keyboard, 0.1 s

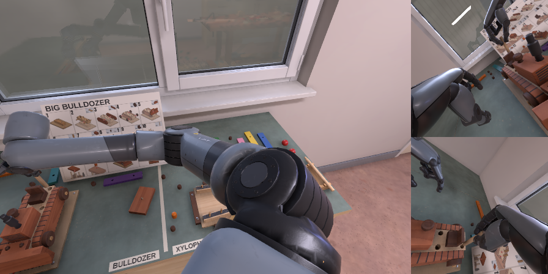R -522 464 358, -7 100 5, -96 -8 28, 1, tips 17 39 123, 24 57 124, 6 57 124, -14 43 56. L -651 510 180, -8 94 33, 24 34 -91, 35, tips 17 -11 123, 27 -81 125, 6 -44 75, -13 -41 67. Base. Head -58 42. Camera 636, 0 67 74, 100 0 0

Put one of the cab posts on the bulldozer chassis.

R> f3 l1 x1
